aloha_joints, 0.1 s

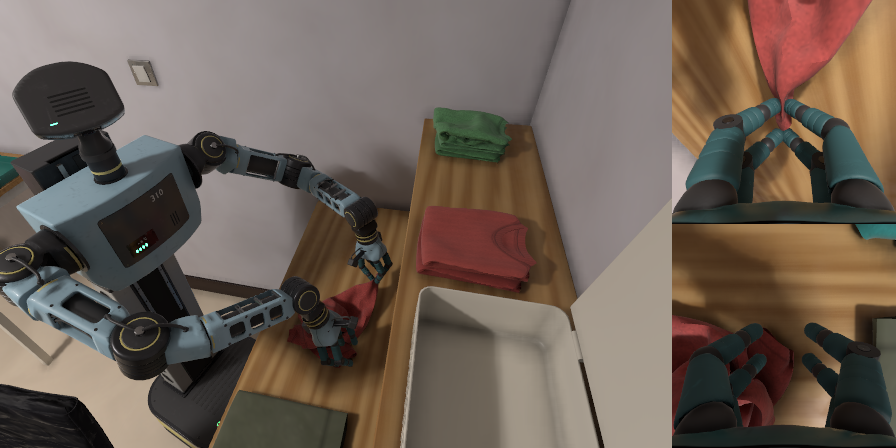R joints 76 2 -96 65 -121 64 -34, 580 67 67, 41 11 -91, 27 -96 0, 40, tips 18 -28 131, 19 28 131, -19 28 131, -19 -28 131. L joints 38 49 -38 91 53 -84 16, 549 325 69, 25 0 -97, -96 15 -25, 0, tips 18 7 132, 19 -10 132, -19 -7 132, -19 4 133. Torso joints 692. Base. Camera 828 -333 921, -39 63 -67, 87 49 -5
[0.663, 0.856, -0.670, 1.592, 0.920, -1.464, 0.285, 0.00, 0.018, 0.007, 0.132, 0.019, -0.010, 0.132, -0.019, -0.007, 0.132, -0.019, 0.004, 0.133, 1.332, 0.029, -1.671, 1.133, -2.116, 1.110, -0.587, 0.36, 0.018, -0.028, 0.131, 0.019, 0.028, 0.131, -0.019, 0.028, 0.131, -0.019, -0.028, 0.131, 0.692, 0.000, 0.000, 0.000]

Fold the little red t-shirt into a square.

[0.634, 0.884, -0.647, 1.606, 0.931, -1.454, 0.330, 0.00, 0.019, -0.009, 0.124, 0.019, 0.014, 0.120, -0.019, 0.016, 0.120, -0.019, -0.019, 0.119, 1.332, 0.029, -1.671, 1.133, -2.116, 1.110, -0.587, 0.36, 0.018, -0.028, 0.131, 0.019, 0.029, 0.131, -0.019, 0.028, 0.131, -0.019, -0.028, 0.131, 0.692, 0.000, 0.000, 0.000]
